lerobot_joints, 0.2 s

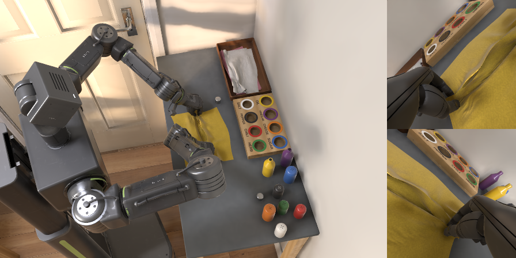R joints 96 13 -126 111 48 -75 129, 467 -32 14, -1 0 -100, 96 -28 -1, 0, tips 12 40 105, 13 51 105, 6 38 54, -8 36 47, -18 35 43. L joints 78 50 -105 111 37 -50 68, 514 157 12, 0 0 -100, -96 27 0, 0, tips 14 -36 103, 13 -49 104, 6 -38 53, -9 -36 47, -18 -35 43. Torso joints 687. Base. Camera 218 -659 1311, 17 50 -85, 91 -42 -6
{"right_j1.pos": 95.8, "right_j2.pos": 13.0, "right_j3.pos": -126.3, "right_j4.pos": 110.6, "right_j5.pos": 48.3, "right_j6.pos": -75.4, "right_j7.pos": 129.2, "right_grip.pos": 0, "right_thumb_x.pos": 12.4, "right_thumb_y.pos": 39.8, "right_thumb_z.pos": 104.6, "right_index_x.pos": 13.0, "right_index_y.pos": 51.3, "right_index_z.pos": 104.9, "right_middle_x.pos": 5.5, "right_middle_y.pos": 38.0, "right_middle_z.pos": 53.5, "right_ring_x.pos": -8.4, "right_ring_y.pos": 35.9, "right_ring_z.pos": 47.1, "right_little_x.pos": -18.3, "right_little_y.pos": 35.2, "right_little_z.pos": 42.8, "left_j1.pos": 78.0, "left_j2.pos": 50.5, "left_j3.pos": -105.1, "left_j4.pos": 111.4, "left_j5.pos": 36.8, "left_j6.pos": -50.3, "left_j7.pos": 67.6, "left_grip.pos": 0, "left_thumb_x.pos": 13.5, "left_thumb_y.pos": -36.5, "left_thumb_z.pos": 102.8, "left_index_x.pos": 13.4, "left_index_y.pos": -48.6, "left_index_z.pos": 104.0, "left_middle_x.pos": 5.7, "left_middle_y.pos": -37.7, "left_middle_z.pos": 52.7, "left_ring_x.pos": -8.5, "left_ring_y.pos": -36.1, "left_ring_z.pos": 47.0, "left_little_x.pos": -18.3, "left_little_y.pos": -35.2, "left_little_z.pos": 42.9, "t1.pos": 686.9, "forward.pos": 0.0, "left.pos": 0.0, "turn_left.pos": 0.0}

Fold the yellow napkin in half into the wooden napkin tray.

{"right_j1.pos": 98.2, "right_j2.pos": 12.6, "right_j3.pos": -127.2, "right_j4.pos": 111.1, "right_j5.pos": 50.0, "right_j6.pos": -74.2, "right_j7.pos": 129.6, "right_grip.pos": 0, "right_thumb_x.pos": 14.4, "right_thumb_y.pos": 56.5, "right_thumb_z.pos": 97.7, "right_index_x.pos": 15.0, "right_index_y.pos": 37.3, "right_index_z.pos": 99.9, "right_middle_x.pos": 5.5, "right_middle_y.pos": 37.8, "right_middle_z.pos": 52.8, "right_ring_x.pos": -8.5, "right_ring_y.pos": 36.1, "right_ring_z.pos": 47.0, "right_little_x.pos": -17.9, "right_little_y.pos": 34.4, "right_little_z.pos": 42.9, "left_j1.pos": 79.0, "left_j2.pos": 50.8, "left_j3.pos": -104.9, "left_j4.pos": 112.2, "left_j5.pos": 38.0, "left_j6.pos": -51.1, "left_j7.pos": 67.1, "left_grip.pos": 0, "left_thumb_x.pos": 14.5, "left_thumb_y.pos": -46.0, "left_thumb_z.pos": 99.0, "left_index_x.pos": 15.5, "left_index_y.pos": -38.8, "left_index_z.pos": 100.8, "left_middle_x.pos": 5.7, "left_middle_y.pos": -37.8, "left_middle_z.pos": 52.7, "left_ring_x.pos": -9.0, "left_ring_y.pos": -35.5, "left_ring_z.pos": 46.6, "left_little_x.pos": -17.9, "left_little_y.pos": -34.8, "left_little_z.pos": 43.0, "t1.pos": 687.2, "forward.pos": 0.1, "left.pos": 0.0, "turn_left.pos": 0.0}
